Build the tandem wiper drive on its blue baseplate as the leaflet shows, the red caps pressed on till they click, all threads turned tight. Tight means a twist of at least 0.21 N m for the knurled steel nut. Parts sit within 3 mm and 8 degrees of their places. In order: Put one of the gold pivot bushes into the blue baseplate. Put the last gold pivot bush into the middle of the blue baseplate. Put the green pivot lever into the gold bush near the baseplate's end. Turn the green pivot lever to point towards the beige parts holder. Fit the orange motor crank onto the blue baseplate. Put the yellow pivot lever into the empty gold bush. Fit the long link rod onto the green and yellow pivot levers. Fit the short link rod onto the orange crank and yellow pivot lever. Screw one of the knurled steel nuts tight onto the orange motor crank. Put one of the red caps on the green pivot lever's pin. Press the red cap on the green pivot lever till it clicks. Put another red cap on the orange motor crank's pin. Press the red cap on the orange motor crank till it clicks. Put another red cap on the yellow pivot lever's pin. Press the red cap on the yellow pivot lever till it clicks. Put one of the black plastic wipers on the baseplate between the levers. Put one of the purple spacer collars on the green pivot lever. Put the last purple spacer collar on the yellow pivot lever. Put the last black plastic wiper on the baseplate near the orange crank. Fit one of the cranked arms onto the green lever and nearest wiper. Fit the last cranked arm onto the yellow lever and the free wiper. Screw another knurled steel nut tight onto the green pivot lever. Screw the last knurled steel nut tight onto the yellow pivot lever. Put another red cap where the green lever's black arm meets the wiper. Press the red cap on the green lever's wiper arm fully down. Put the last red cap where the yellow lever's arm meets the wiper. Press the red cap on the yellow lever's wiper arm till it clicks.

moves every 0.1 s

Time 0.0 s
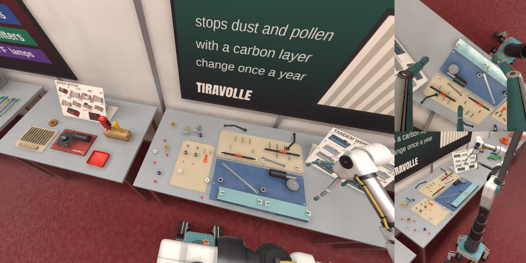C556 R654712317500600500401500513175t500404700i583548700m417548700e648652226

R499498499
hold
hold
R498499499
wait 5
R499500499
R499512499t500506500i495497500m505497500
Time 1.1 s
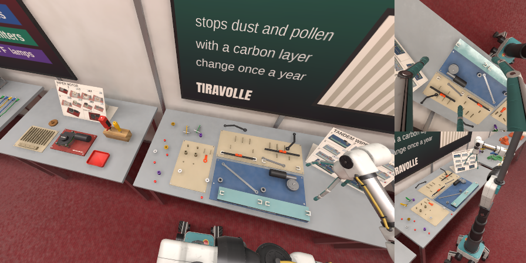C556 R654712317500600500401500513175t500404700i583548700m417548700e648652226

R498527499t500512500i490494500m510494500
R498547499t500512500i490494500m510494500
R498562499t500511500i491495500m509495500
R498571499t500511500i490495500m510495500
R499570499t500511500i490495500m510495500
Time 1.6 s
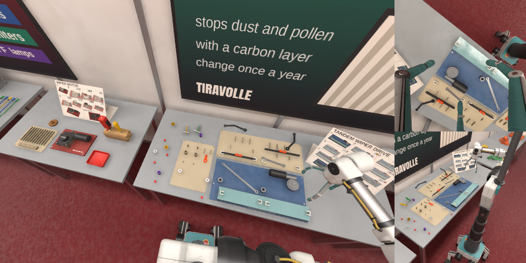C556 R653732317500600499401500513145t500422700i568539700m432539700e648652225

R499558499t500511500i491495500m509495500
R499541498t500511500i491494500m509494500
R498523498t500511500i491494500m509494500
Rt500511500i491494500m510494500
Rt500511500i490495500m510494500
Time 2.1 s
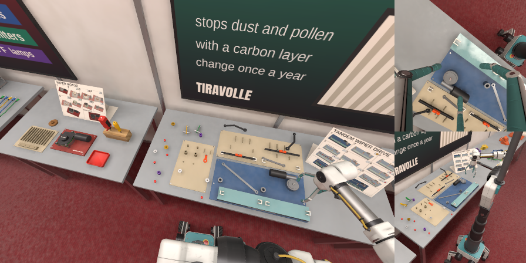C556 R653749317500600500401500513109t500440700i553530700m447530700e648654227

Rt500511500i490495500m510494500
Rt500511500i490494500m510494500
Rt500512500i490494500m510494500
Rt500512500i490494500m510494500
Rt500512500i490494500m511494500
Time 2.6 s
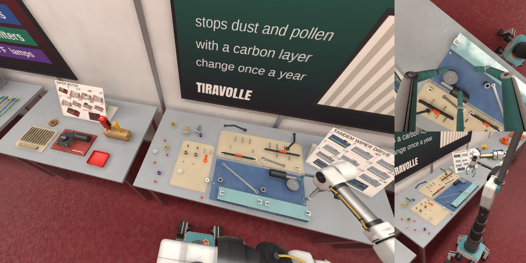C556 R653749317500600500401500513076t500457700i539523700m461522700e648654227

R498497499t500512500i489494500m511494500
Rt500506500i490494500m509495500
R498497499t500505500i495497500
Rt500503499i498499499m503499499
Rt500502500i499499500m501499500
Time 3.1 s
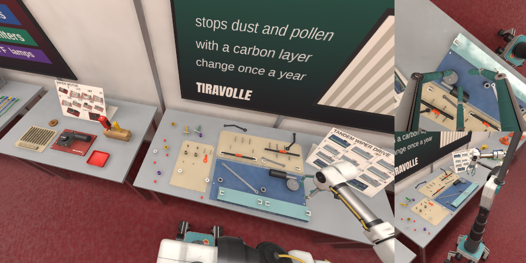C556 R653749317500600500401500513046t500472700i526515700m475514700e648654227

hold
hold
B501502502
B506508511
B514517523
B522527536
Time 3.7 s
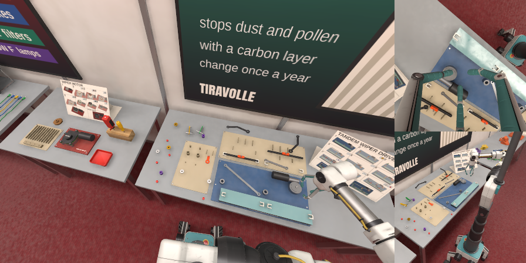C556 R651749318499600501401499513044t500472700i525514700m475514700e645654229

B528536547
B533544557
B537549564
B540552568
B540552570
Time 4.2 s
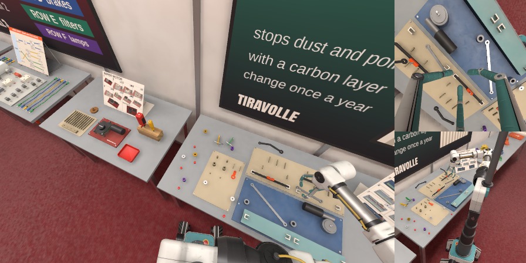C556 R650749317500600500401500513044t500472700i525514700m475514700e646654227

B539551569
B537548565
B534544559
B528537550
B522529539
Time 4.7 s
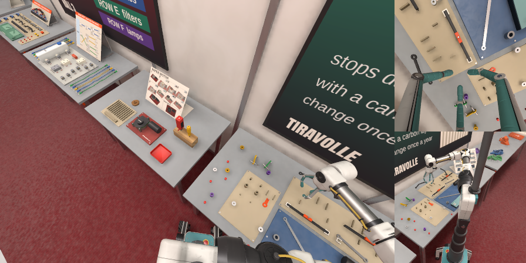C557 R653749316500600499401500513044t500472700i525514700m475514700e649654225

B516519527
B508509513
hold
hold
hold
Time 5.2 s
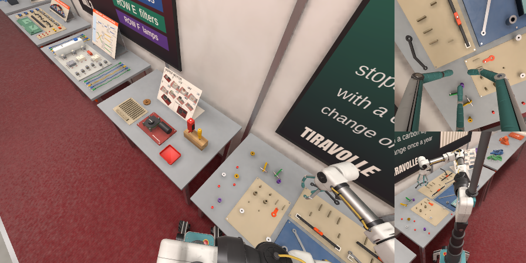C556 R656749316500600500401500513044t500472700i525514700m475514700e650654227

hold
hold
hold
hold
hold
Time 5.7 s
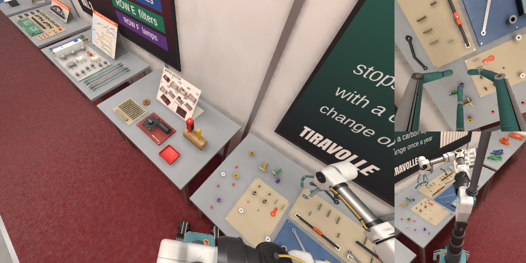C556 R653749317500600500401500513044t500472700i525514700m475514700e648654227

hold
R495491505
R489486514500499500500
R479493531500498500500
R469506547500497500500
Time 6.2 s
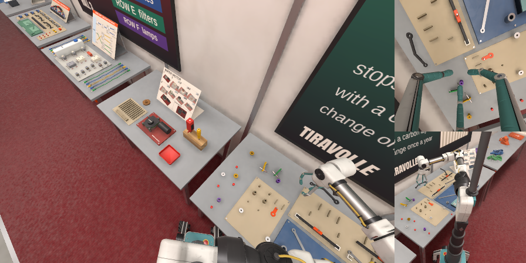C556 R651746320500600500401500512044t500472700i525514700m475514700e649656230

R462518558500496500500
R459522563500496500500
R458524564500496499500
R458525563501496499500
R458527563501496499500e480531563
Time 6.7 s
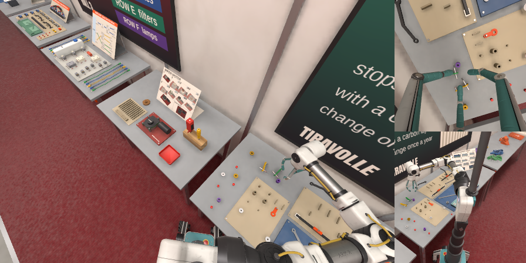C556 R634755347500600499400500506044t500472700i525514700m475514700e646671256

R459529562501496500500
R459530562501496500500
R459532561501496499500
R460534560501496499500
R461534559501496499500
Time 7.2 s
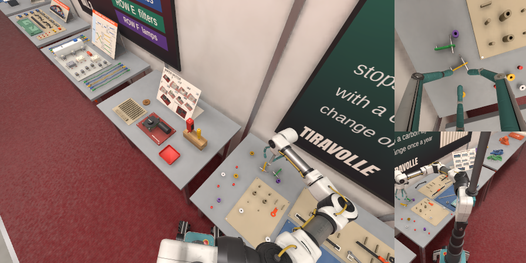C557 R618769373500600499400500501044t500472700i525514700m475514700e633683283

R462533557501496499500
R465531553501496499500
R471525542
R479517529
R488508516
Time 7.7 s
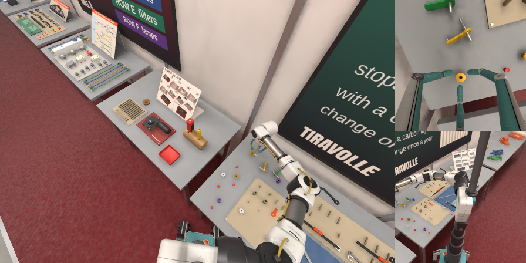C557 R605782393500600499400500496044t500472700i525514700m475514700e613691303

hold
R498500501501499500500
hold
hold
hold
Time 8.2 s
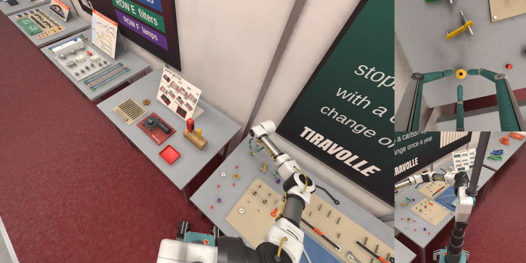C557 R604783395500600500400500495044t500472700i525514700m475514700e611691304

R498504499
R498510499
R497515499
R498515499
R498514499
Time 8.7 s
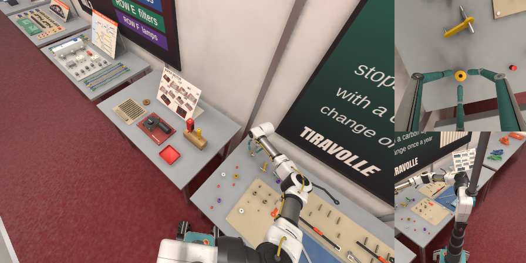C557 R604788395500600500400500495044t500472700i525514700m475514700e609693305

R499511499
R499507499
hold
hold
hold
Rt500504500i497499500m503499500
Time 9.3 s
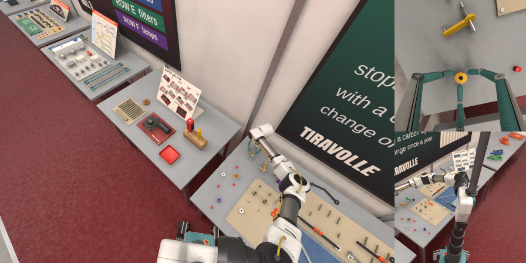C557 R604791395500600500400500495044t500472700i525514700m475514700e608695305

Rt500506500i495497500m505498500
Rt500506500i495497500m505497500
Rt500506500i495497500m505497500
Rt500506500i495497500m505497500
Rt500506500i495497500m505497500
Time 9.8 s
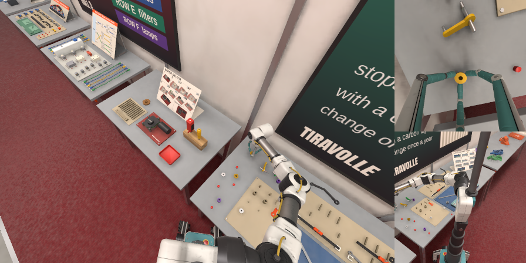C557 R604791395500600500400500495029t500481700i519511700m481511700e608695305

Rt500503499i496498499m504498499
Rt500507497i491495496m509495496
Rt500511496i485492494m515492494
Rt500511496i485491494m515491494
hold
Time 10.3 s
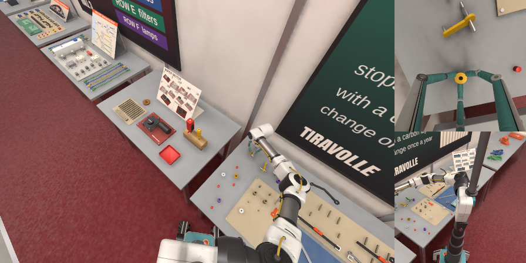C557 R604791395500600500400500495026t500482699i518510699m483510699e608695305

Ri485492495m514491495
hold
hold
R498490498
R498481498e507490500
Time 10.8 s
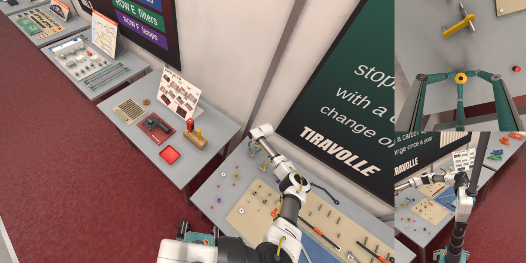C557 R604791395500600500400500495026t500482699i518510699m483510699e608695305

R499470499
R500465499
R499467499
R499474499
R499484499
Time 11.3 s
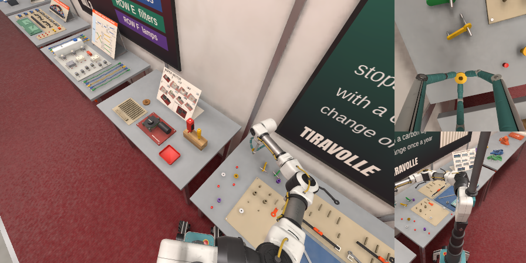C557 R604778395500600500400500495026t500482699i518510699m483510699e613689304

hold
hold
hold
B499500499
B492496490
B479490474
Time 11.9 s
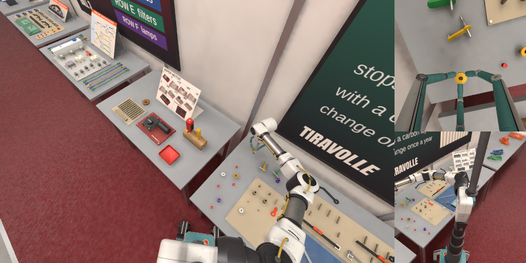C557 R604777394500600500400500495026t500482699i518510699m483510699e614688303

B465483457
B456478445
B452476440
B454478442
B461482452
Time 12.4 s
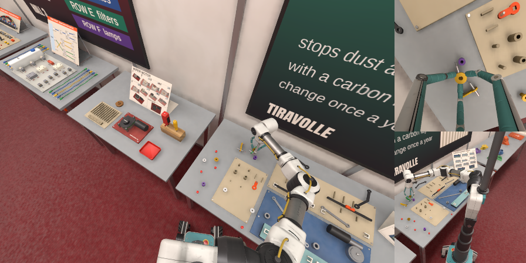C557 R604777395499600500400499495026t500482699i518510699m483510699e613688304

R493497501 B474489468
R492497502500500499500 B489496486
hold
hold
hold
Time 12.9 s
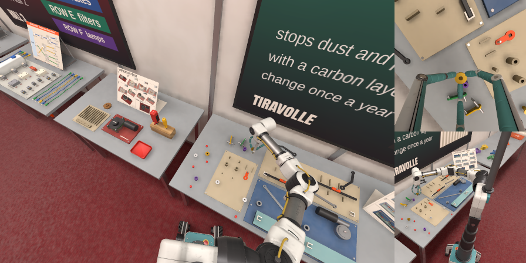C557 R602777395500600500400500495026t500482699i518510699m483510699e612688304

hold
R503499497
hold
hold
hold
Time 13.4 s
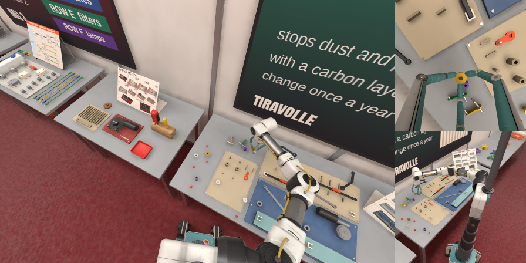C557 R604777395500600500400500495026t500482699i518510699m483510699e613688304

hold
R498489493
R497481484500499500500
R496480465500497500500
R494486446500495500500
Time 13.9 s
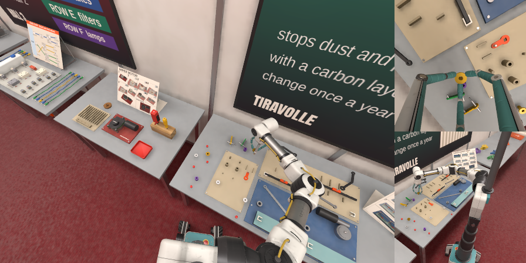C557 R603773391500600500400500494026t500482699i518510699m483510699e619687299

R492493431500494500500
R492496424500493500500
R491498422499493500500e538491443
R491501421499493501500e534488444
R490503422499493501500e529486446
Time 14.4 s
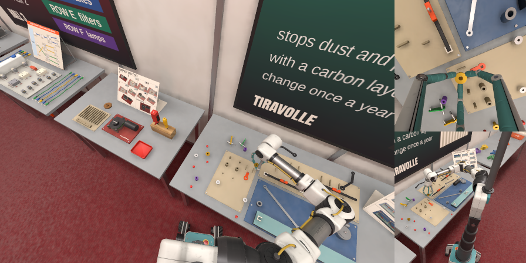C557 R600772361501600501401501485026t500482699i518510699m483510699e636685277

R490506422499493501500
R490507422499493500500
R490510423499493500500
R491510426499493500500
R492510433499494501500
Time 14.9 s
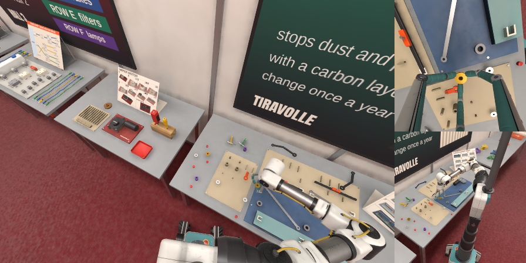C557 R597776329501600501403501475026t500482699i518510699m483510699e645679255

R493508446499495501500
R494505461t500509498m515492495
R496502478499498500500
R498500490499499500500
hold
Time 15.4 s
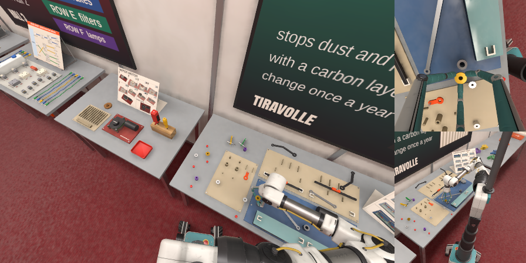C556 R595778314500600500405500470026t500482699i518510699m483510699e647675245

R499499499
hold
hold
hold
hold
R499500499
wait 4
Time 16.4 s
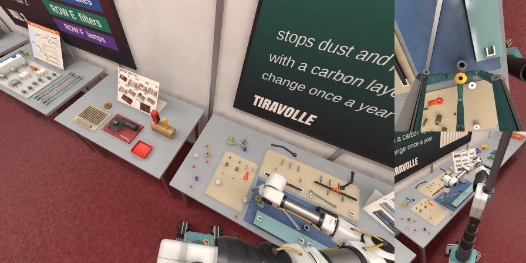C556 R595779314500600500405500470026t500482699i518510699m483510699e647675245

R501499497
R502500496
R503501494
R503502494
R503502494
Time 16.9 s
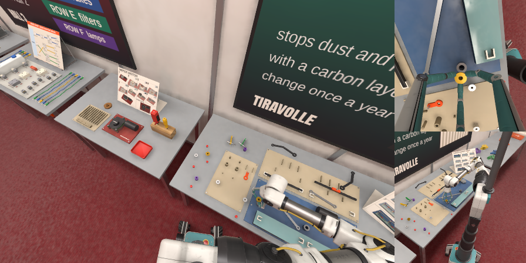C556 R596779312500600500405500470026t500482699i518510699m483510699e647674244

R503501494
R503501494i484493494m514491495
R503501494
R503502494
R503502494t500510497i486492495
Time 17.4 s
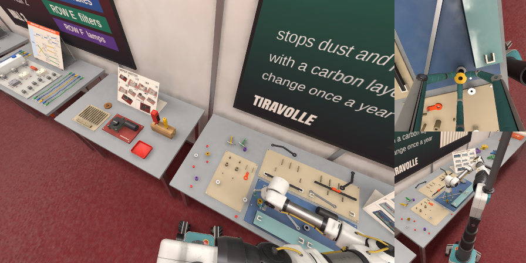C556 R598781310500600500405500470026t500481699i517510699m482509699e648673242

R503502494
R502503496
R501505497
R500506498
R499506498
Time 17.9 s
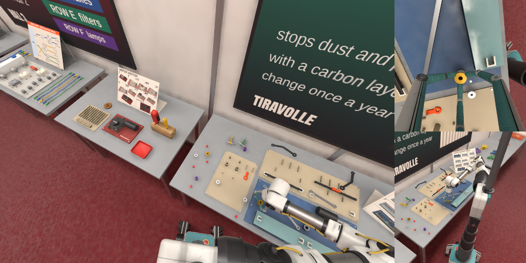C556 R599783308500600500405500470026t500481699i517510699m482509699e648672241

R499506499
R499506499
R499506499
R499506499
R499506499
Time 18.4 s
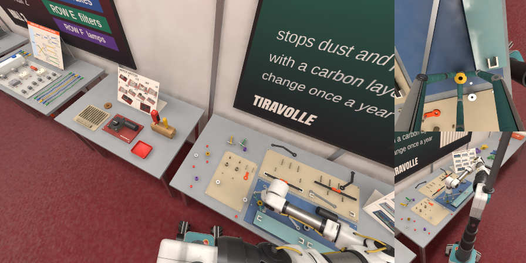C556 R599786308500600500405500470026t500482699i517510699m482510699e648674242

R499506499
hold
hold
Ri487491495m515493495
hold
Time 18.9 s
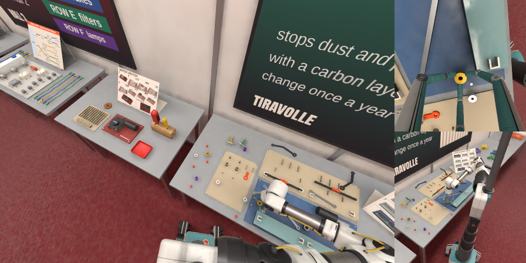C556 R599787309500600500405500470026t500482699i517510699m483510699e648675242

hold
Rt500506498i491495497m510495497
Rt500501500i498499500m502499500
Rt500499500i500501500m499500500
Rt500499500i501501500m499501500
Rt500498500i501501500m498501500
Rt500497500i502501500m498501500
